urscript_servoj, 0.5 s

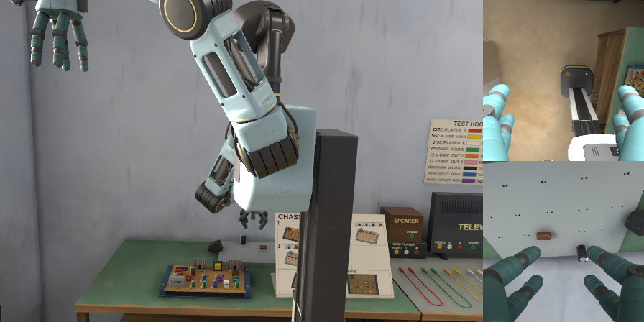R joints 28 12 119 96 -18 -69 -120, 15 -676 154, -5 -43 -90, 99 -11 0, 48, tips 19 -32 131, 19 32 131, -19 31 131, -19 -32 131. L joints 156 14 -140 56 -28 110 -65, 460 180 750, 0 0 -100, 0 -100 0, 112, tips 19 66 131, 19 -66 131, -19 -66 131, -19 66 131. Torso joints 877. Base. Camera 156 962 702, -5 -98 -17, -100 4 3
servoj([0.4916, 0.2132, 2.0690, 1.6818, -0.3081, -1.2082, -2.0908]) # right
rq_move(146) # right
set_thumb([0.019, -0.032, 0.131]) # right
set_index([0.019, 0.032, 0.131]) # right
set_middle([-0.019, 0.031, 0.131]) # right
set_ring([-0.019, -0.032, 0.131]) # right
servoj([2.7155, 0.2441, -2.4360, 0.9825, -0.4832, 1.9256, -1.1417]) # left
rq_move(0) # left
set_thumb([0.019, 0.066, 0.131]) # left
set_index([0.019, -0.066, 0.131]) # left
set_middle([-0.019, -0.066, 0.131]) # left
set_ring([-0.019, 0.066, 0.131]) # left
set_torso([0.877])
set_base([0.000, 0.000, 0.0000])

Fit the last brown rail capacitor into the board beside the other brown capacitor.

servoj([0.4873, 0.2158, 2.0720, 1.6629, -0.3084, -1.1948, -2.0860]) # right
set_middle([-0.019, 0.032, 0.131]) # right
set_ring([-0.019, -0.033, 0.131]) # right
servoj([2.7192, 0.2503, -2.4390, 1.0065, -0.4819, 1.9094, -1.1360]) # left
set_torso([0.862])
set_base([0.000, 0.000, -0.0001])
